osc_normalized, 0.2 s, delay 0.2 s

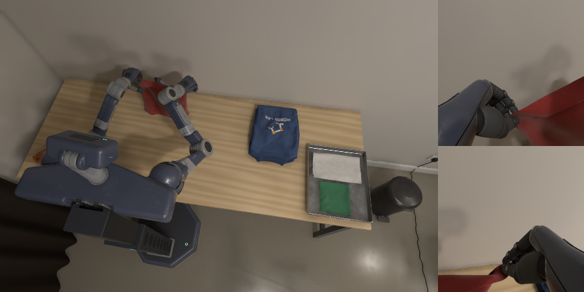R 660 -154 341, 41 1 -91, 77 -54 33, 0, tips 15 39 125, 21 51 126, 3 48 126, -13 47 121, -28 49 109. L 663 124 341, 40 2 -92, -92 4 -40, 0, tips 16 -43 124, 21 -58 124, 4 -51 126, -13 -50 122, -28 -51 109. Base. Camera -178 -463 1460, 42 8 -91, 16 -99 -1

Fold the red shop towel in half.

[0.099, 0.020, -0.053, -0.001, 0.009, -0.005, 0.99, 0.000, 0.000, 0.000, 0.000, 0.000, 0.000, 0.000, 0.000, 0.000, 0.000, 0.000, 0.000, 0.000, 0.000, 0.000, 0.099, 0.022, -0.049, 0.000, 0.000, 0.000, 1.00, 0.000, 0.000, 0.000, 0.000, 0.000, 0.000, 0.000, 0.000, 0.000, 0.000, 0.000, 0.000, 0.000, 0.000, 0.000, 0.000, 0.000, 0.000]
